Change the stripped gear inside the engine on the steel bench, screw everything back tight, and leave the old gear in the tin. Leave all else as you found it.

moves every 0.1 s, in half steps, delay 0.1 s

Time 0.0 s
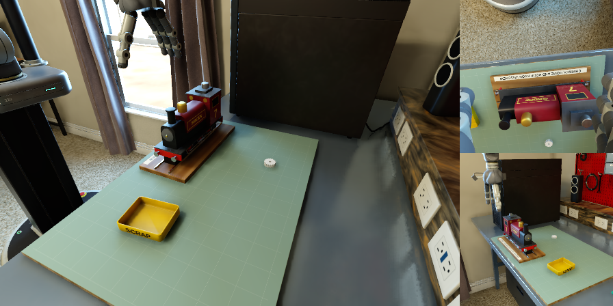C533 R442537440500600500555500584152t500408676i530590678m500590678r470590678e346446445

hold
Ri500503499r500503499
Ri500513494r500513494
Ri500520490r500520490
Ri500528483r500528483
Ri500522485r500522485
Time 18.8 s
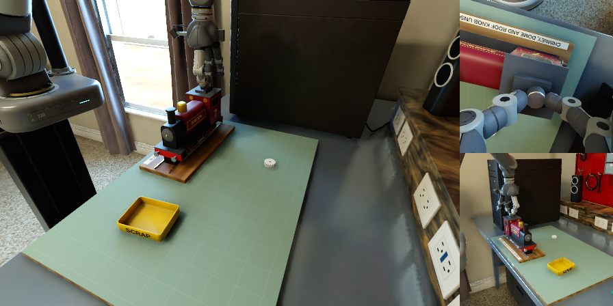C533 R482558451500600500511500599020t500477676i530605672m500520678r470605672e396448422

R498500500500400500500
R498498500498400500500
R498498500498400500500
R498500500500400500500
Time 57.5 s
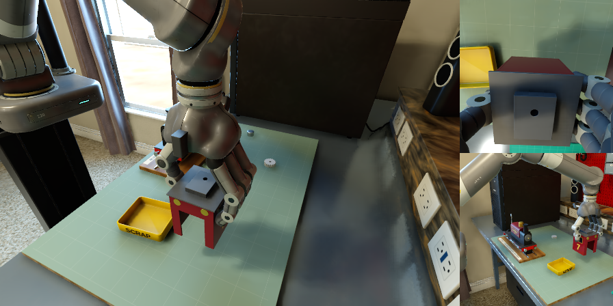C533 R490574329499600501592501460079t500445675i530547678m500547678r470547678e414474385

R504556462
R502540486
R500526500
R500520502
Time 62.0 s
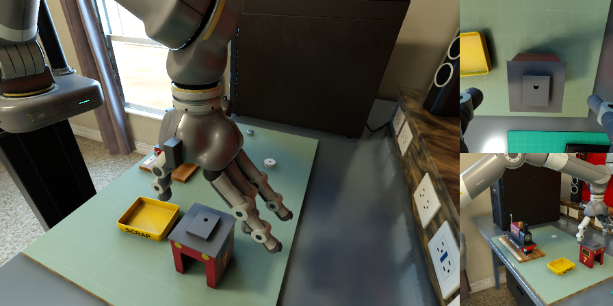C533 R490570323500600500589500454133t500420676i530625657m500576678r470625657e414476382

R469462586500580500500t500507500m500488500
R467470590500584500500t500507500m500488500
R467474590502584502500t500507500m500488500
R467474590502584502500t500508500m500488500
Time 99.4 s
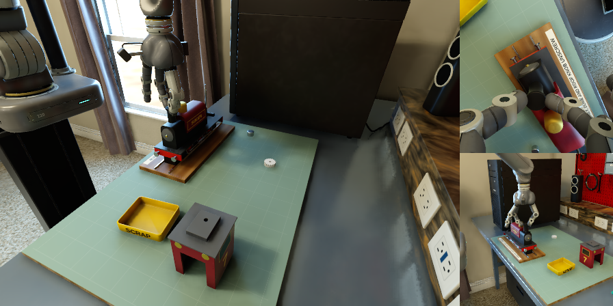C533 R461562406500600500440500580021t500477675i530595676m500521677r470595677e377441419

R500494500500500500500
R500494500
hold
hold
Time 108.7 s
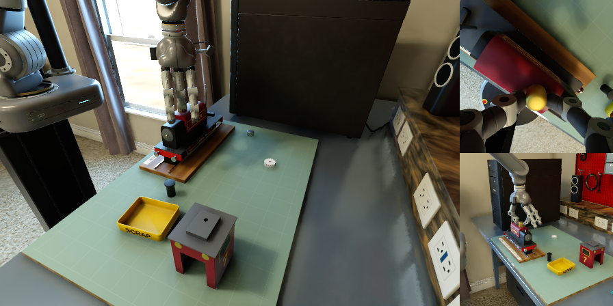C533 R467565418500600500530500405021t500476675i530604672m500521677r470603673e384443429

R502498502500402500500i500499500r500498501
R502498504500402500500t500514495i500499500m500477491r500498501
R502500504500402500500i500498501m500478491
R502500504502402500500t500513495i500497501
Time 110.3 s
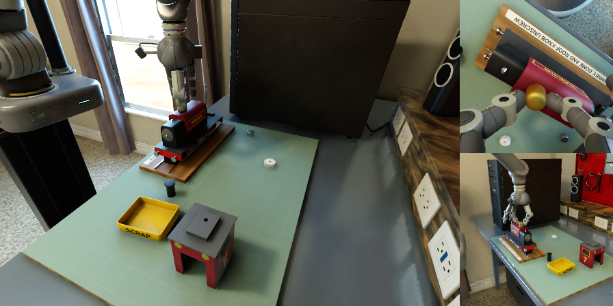C533 R467565419500600500480500598022t500476675i530595676m500521678r470595677e383443421

R496498500500420502500
R498500500500462500500
hold
R498498500500500500500t500513495m500481492
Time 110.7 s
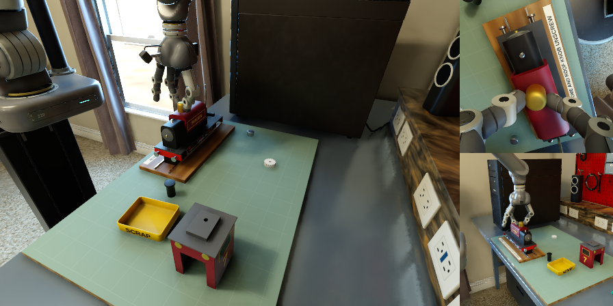C533 R467565419500600500431500573022t500476675i530594676m500521678r470595677e383443421

hold
hold
R498498500500502500500t500507498m500489497
R498498500500508500500t500501500m500499500
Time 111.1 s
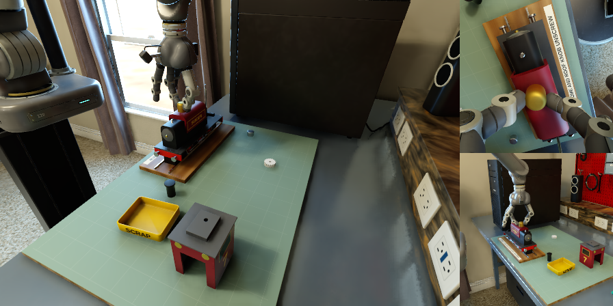C533 R467565419500600500431500573022t500475675i530594676m500521678r470595677e383443421

R498498500500522500500t500499500m500501500
R498496500500538500500t500498500m500503500
R498492500500564500500t500497499m500503499
R500488500500588500500t500497500m500504500
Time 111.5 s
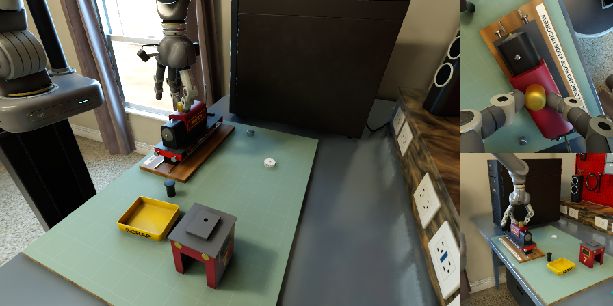C533 R467564419500600500444500583026t500473676i530594676m500522678r470595677e383443421

R502484500500598500500t500497500m500503500
R502484500500598500500t500499500i500511494m500503500r500511494
R500486500500598500500t500499500i500517491r500517491
R500494498500598500500i500517490m500502500r500523486
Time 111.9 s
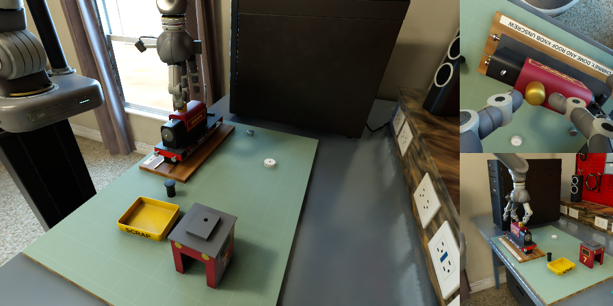C533 R467561419500600500512500599032t500470676i530596676m500526678r470596676e381442423

R500498500500598500500i500516489r500516489
R500500500500598502500i500514489r500510492
R500500500500598500500i500511492r500505496
R500500500500598500500i500507495
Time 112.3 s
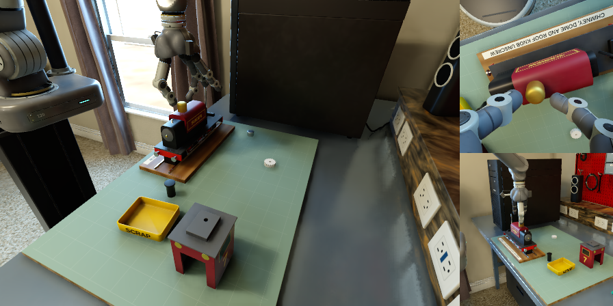C533 R467560419500600500578500563034t500470676i530617663m500528678r470617664e381442425

R498500498500596500500
R500500498500596500500i500501499r500505496
R500500500500598500500r500504496
R500500500500598500500
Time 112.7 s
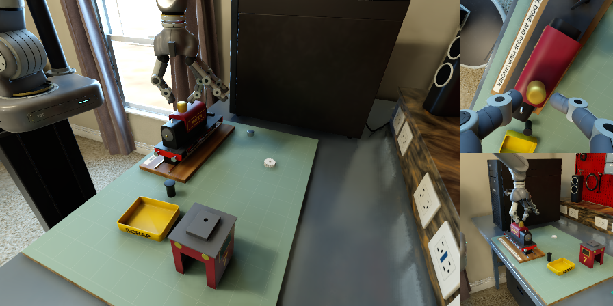C533 R467560418500600500600500493034t500470676i530624657m500528678r470621660e381442426

R498500500500598500500
R498500500500598500500i500502498
R500500500500598500500
R500500500500596500500
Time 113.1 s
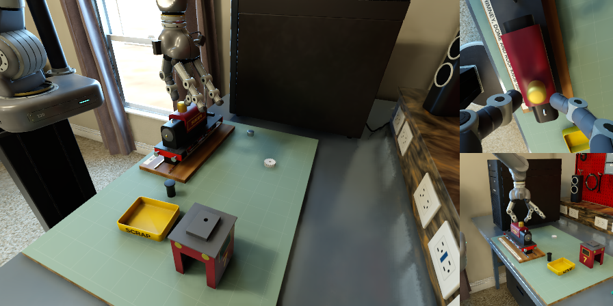C533 R467560418500600500567500425034t500470676i530623659m500528678r470624657e382442427

R500500500500596500500i500503497
R498500500500598500500
R498500500500598500500
R500500500500598500500
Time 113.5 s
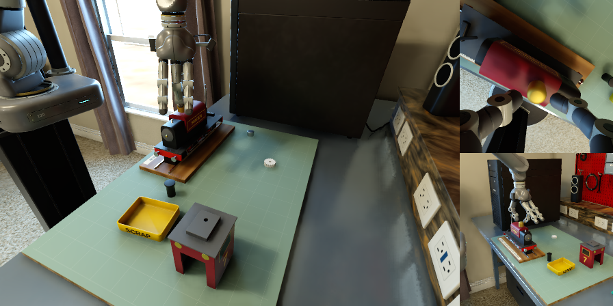C533 R467560418500600500487500401034t500470676i530622659m500528678r470624657e382442429

R500500500498598500500
R500506500498596500500
R500514500500596500500
R500516500500598500500
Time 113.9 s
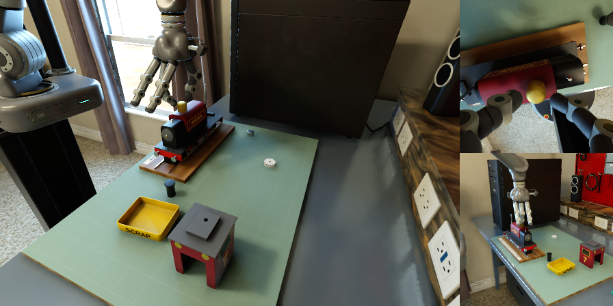C533 R467561418500600500429500430034t500470676i530622659m500528678r470624657e382442430

R500514500500598500500e506504516
R500510502500578500500
R500506502500538500500
R500502498
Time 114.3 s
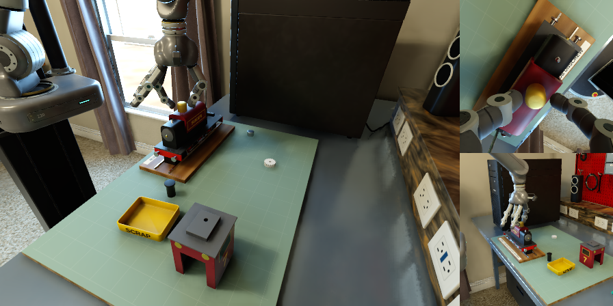C533 R467564419500600500400500492034t500470676i530622659m500528678r470624657e384443433

hold
hold
R500500502498498500500t500505500i500502498m500496500
R500502500498496500500
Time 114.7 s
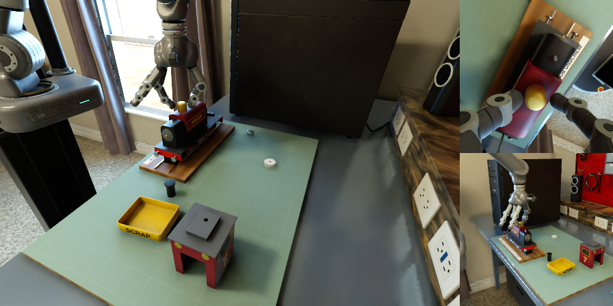C533 R467564419500600500400500496034t500470676i530622659m500528678r470624657e384443433

R500502500500494500500m500496500
R500500500500492500500t500504500i500503497m500496500
R498500500500482500500t500502499i500503497m500497499
R498500500500466500500t500510497i500501499m500485495r500495504
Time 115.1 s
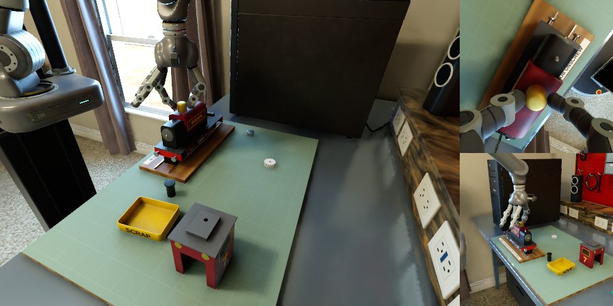C533 R467565419500600500400500492026t500474676i530621660m500524678r470624657e384443433

R500500500500438500500t500519493i500497502m500473488r500493506
R500500498500414500500t500523491i500494505m500468485r500492506
R500498498500404500500t500521491i500493505m500470486r500492506
R500498500500402500500i500495504m500470487r500492506
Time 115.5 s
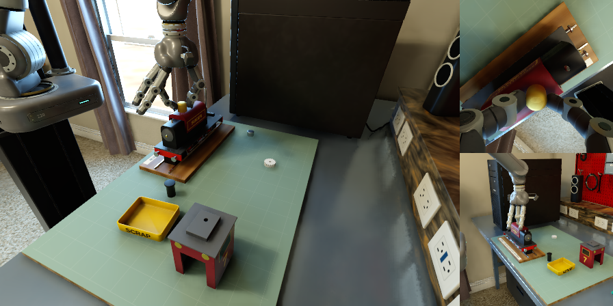C533 R467565419500600499414500449021t500477675i530615665m500521677r470618662e384443431

R500498500502402500500t500519493i500496503m500472488r500492505
R500498500502402500500t500518493i500494504m500473488r500492505
R502498500500402500500i500497502m500473489r500492505
R502498500500402500500t500517493m500474489r500492505
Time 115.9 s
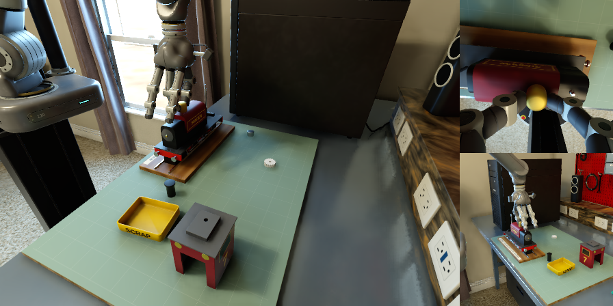C533 R467565418500600500473500404021t500477675i530610669m500521677r470609668e384443429

R502498500500402500500t500517494i500498501r500492504
R502498500500402500500m500475490r500491504
R502498502500402500500
R502498502502402500500i500497502r500495503
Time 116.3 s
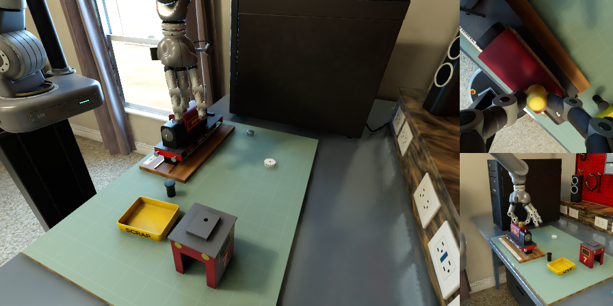C533 R467565418500600499547499412021t500477675i530606671m500521677r470599674e383443427

R502498502502402500500
R502498504500402500500t500516494m500476491
R502498504500402500500t500515494m500477491
R500498504500402500500i500501499
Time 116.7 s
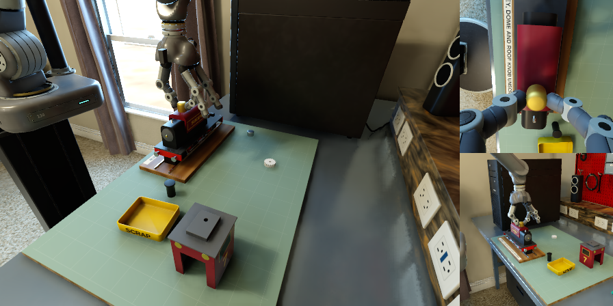C533 R467565418500600500595500469021t500477675i530604673m500521677r470595676e383443426

R500498504500402502500m500478491
R500498504500404502500i500501499
R500498504500404500500t500514495i500498501m500479492
R498498504500402500500i500497502
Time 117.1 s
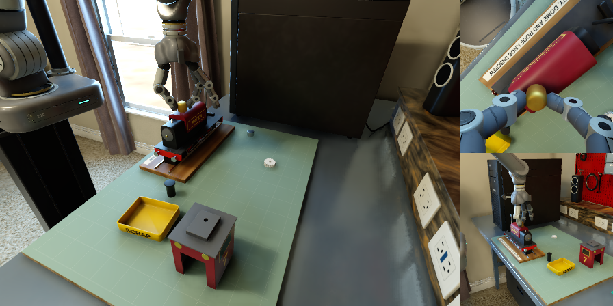C533 R467564418500600500591500542021t500476675i530604672m500521677r470594677e383443424

R498498504500402502500i500496502
R498498504500402502500
R498498504500402500500
R496498502500402500500
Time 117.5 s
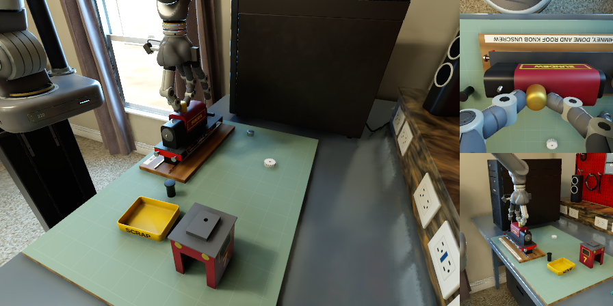C533 R467564418500600500536500593022t500476676i530600674m500521677r470594677e383443422

R496498502500402502500i500498501m500481493
R496500502500402502500
R496498502500402500500
R496498502500422500500
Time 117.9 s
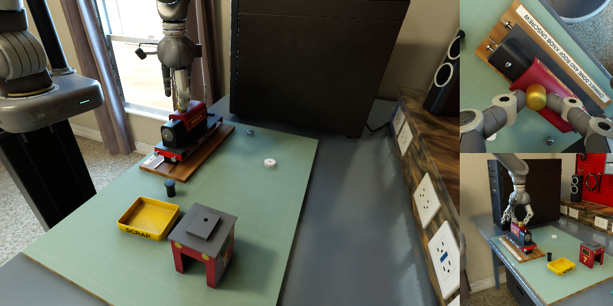C533 R467564419500600500462500592022t500476676i530599675m500521677r470594677e383443420

R498500502500462500500t500514495i500499500
Rm500482493
Rt500512496i500499500m500484495
Ri500497501m500483494
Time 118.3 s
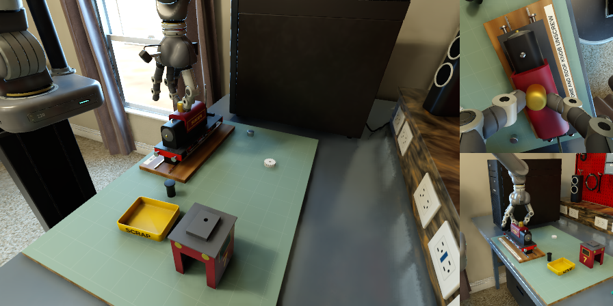C533 R467564419501600500431500573022t500476676i530597676m500521677r470594677e382443419

R498498500t500507498i500499500m500490497
R498498500500504502500t500501500i500501500m500499500
R498498500500512500500t500499500m500501500
R498498500500528500500t500498500m500503500
R498496500500550500500t500497499m500503499
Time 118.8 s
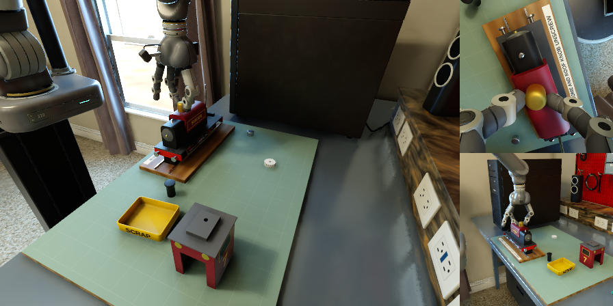C533 R467564419500600500434500576024t500474676i530597676m500522678r470594677e382443419

R500492500500574500500t500497499m500504499
R500486500500592500500t500497499m500503500
R500482500500598500500t500498500i500505497r500506497
R500482500500598500500i500515491m500502501r500517491
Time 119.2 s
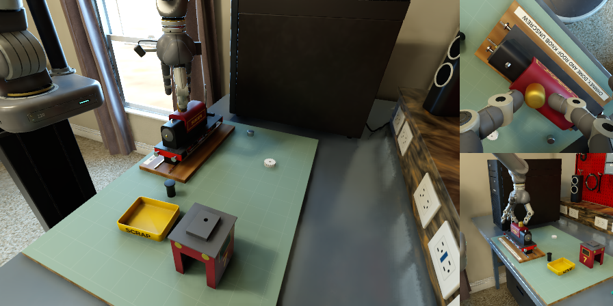C533 R467562419500600500482500598031t500471676i530597676m500526677r470594677e382443421

R500490500500598500500i500520487r500517491
R500498500500598500500r500516490
R500500498500598500500i500513490r500514489
R500500500500596500500i500509493r500512490
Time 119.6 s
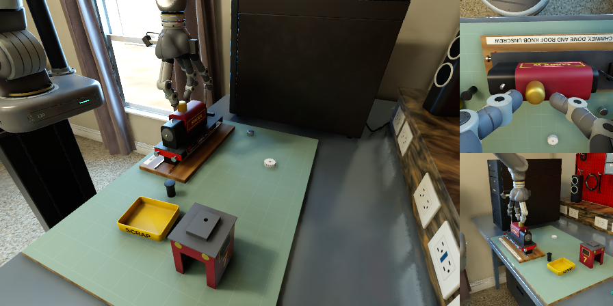C533 R467560419500600500555500583034t500470676i530615665m500527678r470611668e381442423

R500500500500596500500r500509493
R500500500500598500500i500504497m500501500r500505496
R500500500500598500500
R500500498500598500500
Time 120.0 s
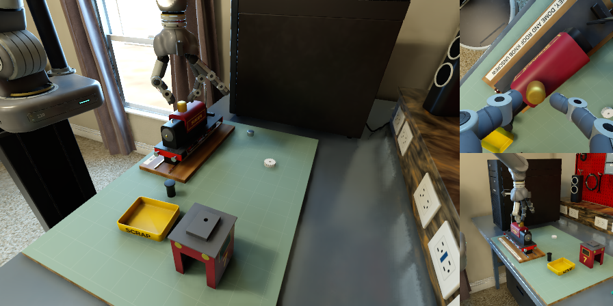C533 R467560419500600500597500522034t500470676i530624657m500527678r470624657e381442424

R500500500500598500500
R498500500500596500500
R498500500500596500500
R498498500500598498500
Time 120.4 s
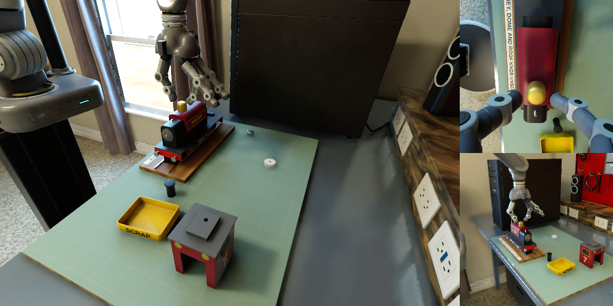C533 R467560419500600500586500449035t500470676i530625657m500528678r470624657e381442425

R500500500500598498500
R500500500500596500500
R500500498500596500500e502500514
R500500500500598500500
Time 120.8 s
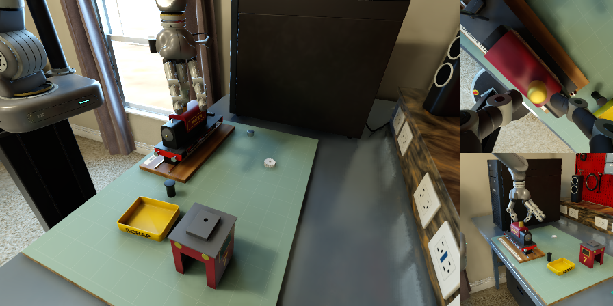C533 R467560419500600500528500404035t500470676i530625657m500528678r470624657e381442426

R498500502500598500500
R500500500500598500500
R500502500500596500500
R500508500500594500500
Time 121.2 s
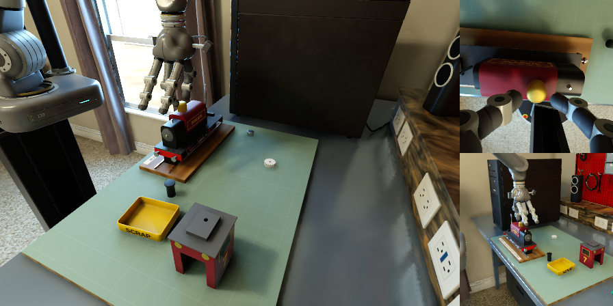C533 R467560419500600500453500412035t500470676i530625657m500528678r470624657e381442429

R498514500500594500500
R500516500500596500500
R500514500498594500500
R500510500498566500500
